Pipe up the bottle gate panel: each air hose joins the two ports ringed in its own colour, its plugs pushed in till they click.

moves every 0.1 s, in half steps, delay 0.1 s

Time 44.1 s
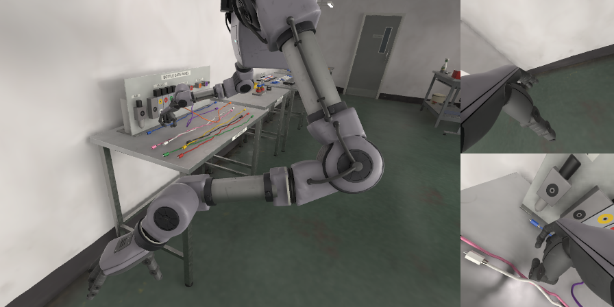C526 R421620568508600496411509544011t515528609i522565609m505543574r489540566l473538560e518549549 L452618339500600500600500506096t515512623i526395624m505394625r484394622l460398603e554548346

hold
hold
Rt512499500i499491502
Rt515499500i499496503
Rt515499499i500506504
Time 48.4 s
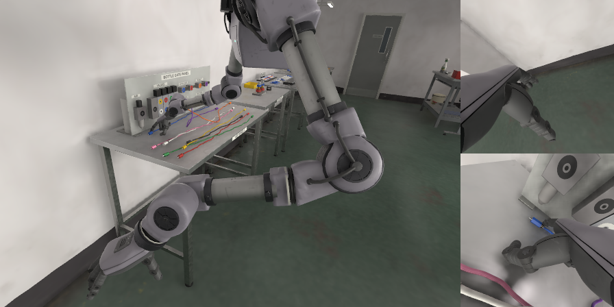C526 R414634573507600496411508544045t564529597i529635606m505543574r489540566l473538560e504555540 L452618339500600500600500506096t515512623i526395624m505394625r484394622l460398603e554548346

R545500484
R543502485
R535500486
R524500490i500501500
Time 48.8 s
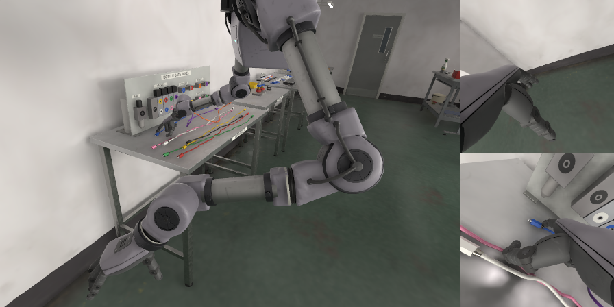C526 R423634570508600496411508544044t564529597i529635606m505543574r489540566l473538560e515554542 L452618339500600500600500506096t515512623i526395624m505394625r484394622l460398603e554548346

R516498496
R504482499
R494464502i500502498
R491454504i500502497
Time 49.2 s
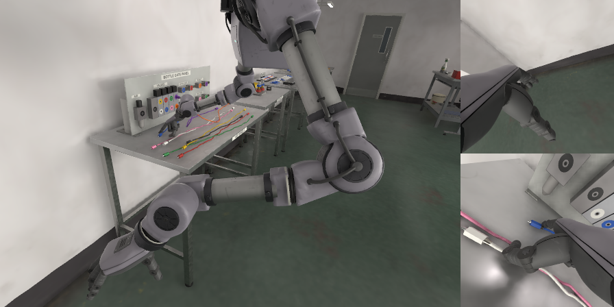C526 R426632569507600496411508544044t564529597i529634607m505543574r489540566l473538560e519552543 L452618338500600500600500506096t515512623i526395624m505394625r484394622l460398603e554548346

R491454506i500501498
R496472501
hold
hold
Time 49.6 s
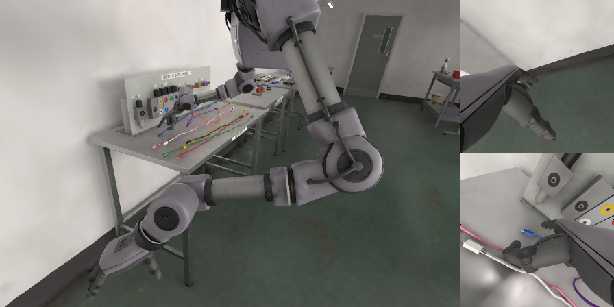C526 R425624570507600496411508544044t564529597i529633608m505543574r489540566l473538560e520548548 L452618339500600500600500506096t515512623i526395624m505394625r484394622l460398603e554548346

hold
R483488511493500505500t490498506i499491507
R465480521485502510500t466497512i496468517
R443482534471504518500t453499510i496466515
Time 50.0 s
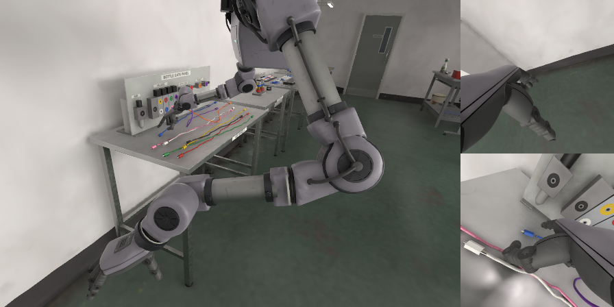C526 R424623570506600494411508544043t562529598i529630610m505543574r489540566l473538560e520548550 L452618338500600500600500506096t515512623i526395624m505394625r484394622l460398603e554548346

R428492542462506524500t464501505i497472509
R434500540468506522500i498484502
R452508526479506517500i499489496
R475508512489504509500i499489491
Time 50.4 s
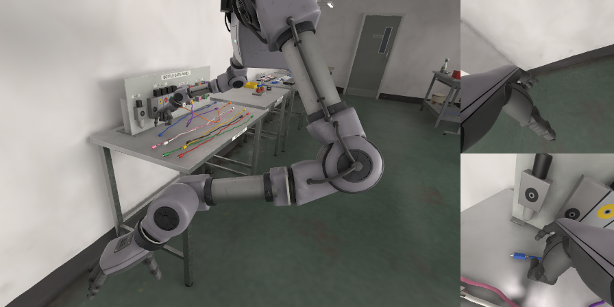C526 R410621577492596472411506546025t517528608i525593626m505543574r489540566l473538560e508544554 L451618339500600500600500506096t515512623i526395624m505394625r484394622l460398603e554548346

Ri500490487
Ri500491488
Ri499491493
Ri499491497
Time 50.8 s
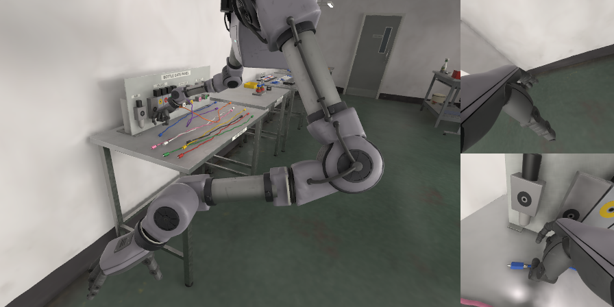C526 R406622578487594467412505547018t516528608i524578612m505543574r489540566l473538560e504545554 L452618339500600500600500506096t515512623i526395624m505394625r484394622l460398603e554548346

Rt500498500i499490499
Ri500495500
R499502498t500499500i500495500
Rt500501500
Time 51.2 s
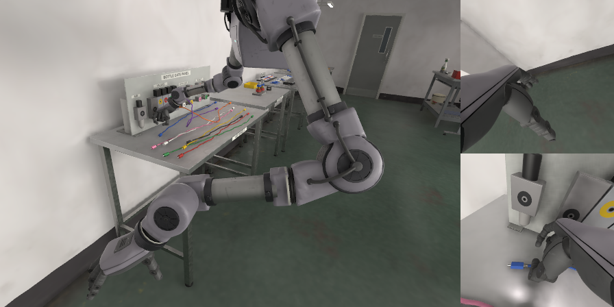C526 R406622578487594467412505547013t516527608i523567609m505543574r489540566l473538560e504545554 L452618339500600500600500506096t515512623i526395624m505394625r484394622l460398603e554548346

Rt500498500i500499500
Rt500504498i499495498m500500499r500500499l500500499
Rt499500500i500499500m500501500r500500499l500500499
R501506497500498500500t500502499i500498499m500500499l500500499
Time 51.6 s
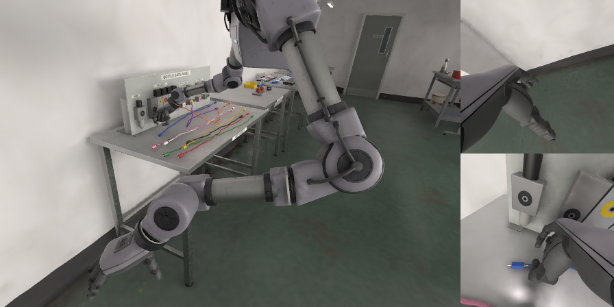C526 R406622578487594467412505547012t516527608i522564609m505543574r489540566l473538559e504545553 L452618339500600500600500506096t515512623i526395624m505394625r484394622l460398603e554548346

R504516494500494500500t500500501i500502501m500500501r500500501l500500501
R504532490500488500500r500500501l500500501
R504550483500480500500
R501554482500482500500
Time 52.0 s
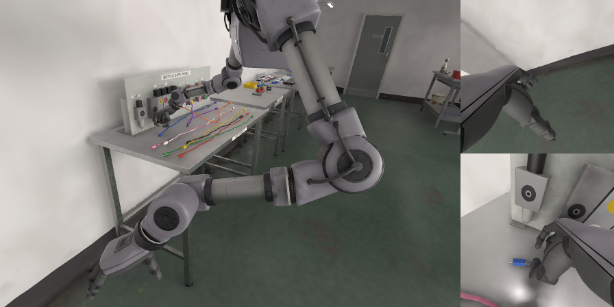C526 R407625577489594467410505543010t515529608i522564609m505544574r489540566l473538559e502546552 L452618339500600500600500506096t515512623i526395624m505394625r484394622l460398603e554548346

R499544487500490500500
R500528496
R500512500
hold
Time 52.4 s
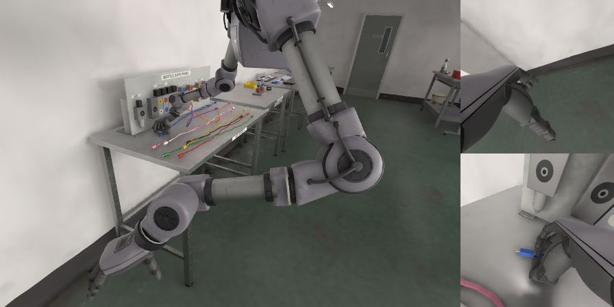C526 R407635574492593465406505535010t515529608i522564610m505544575r489540566l473538560e495548548 L452618338500600500600500506096t515512623i526395624m505394625r484394622l460398603e554548346

hold
Rt499501500i500499500
Rt499505500i499495500
hold
Ri500495500
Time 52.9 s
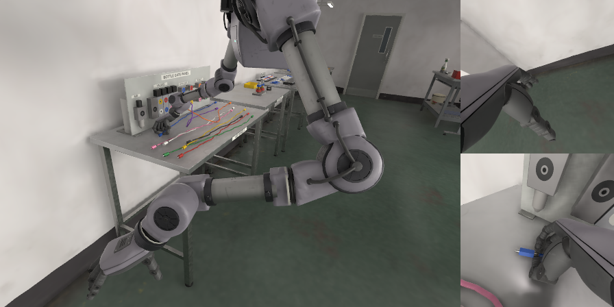C526 R407635574492594466406505535006t516531608i522561609m505544575r489540566l473538560e495548548 L452618339500600500600500506096t515512623i526395624m505394625r484394622l460398603e554548346

Rt500502501i500495500
Ri500495500
Rt500502501i500495500
Rt499503501i499495500
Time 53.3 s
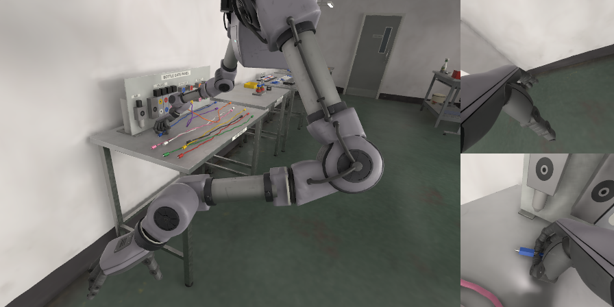C526 R407635574492594466406505535001t516534608i522555609m505544575r489540566l473538560e495548548 L452618339500600500600500506096t515512623i526395624m505394625r484394622l460398603e554548346

Rt499500500i500499499m500500499
Rt500506498i499494496m500500497r500500498l500500498
Rt501511495i499490493r500500497
Rt501512495i499489493m500500497l500500497
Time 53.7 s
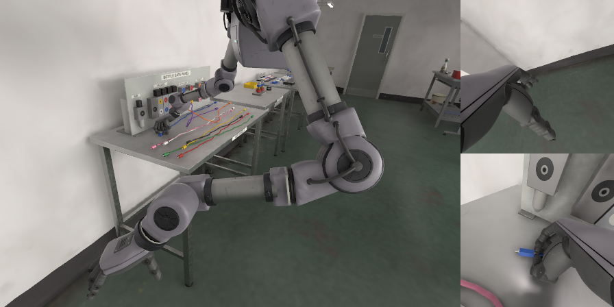C526 R407635574492594466406505535000t516535607i521553609m505544573r489540565l473538559e495548548 L452618339500600500600500506096t515512623i526395624m505394625r484394622l460398603e554548346

Rm500500497r500500497
Rt502510496m500500497r500500497l500500498
R502498499500502500500m500500497l500500498
R504488500500514500500m500500497r500500497l500500498
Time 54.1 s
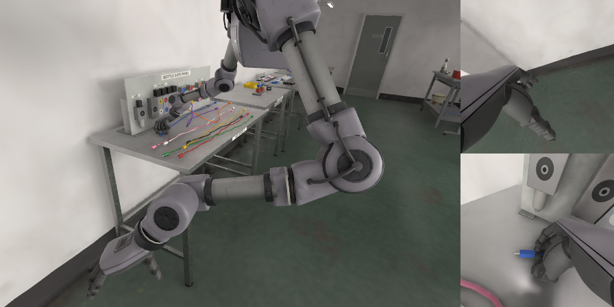C526 R407635574492594466406505535000t515536607i521553609m505544569r489540561l473538556e495548548 L452618339500600500600500506096t515512623i526395624m505394625r484394622l460398603e554548346

R505474502501528502500t502509497i499491495m500500497l500500498
R509472501499542503500t502507498m500500497r500501497l500501498
R510474498497552503500t502509496i499490494m500500497l500501498
R509476496499558503500t502511495i499488493r500501498l500501498
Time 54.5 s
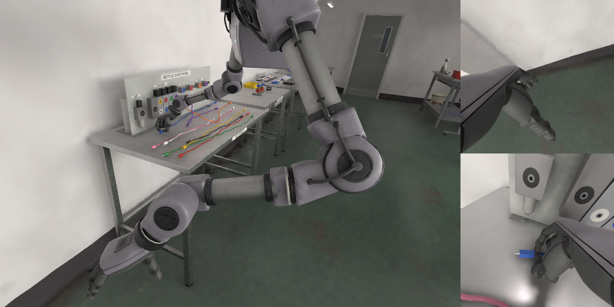C526 R409630575483593468417504556000t515536607i521553609m505544565r488541558l473538553e504550547 L452618339500600500600500506096t515512623i526395624m505394625r484394622l460398603e554548346

R510476498500562504500m500501498r500501498
R510478498500564506500l500501499
R513482499500564504500r500501499
R513482499498564505500
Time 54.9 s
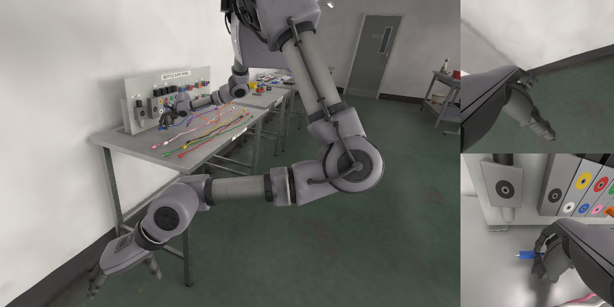C526 R410625575469593479450503587000t514536607i521552610m505545563r488542556l472539551e512553542 L452618339500600500600500506096t515512623i526395624m505394625r484394622l460398603e554548346

R513482499497564503500
R514484498499564503500t502508497i499492495l500501500
R514484498499564503500t502504499i500495497m500500502r500500502l500500501
R514486498499564503500i500495498m500499504r500499503l500499502
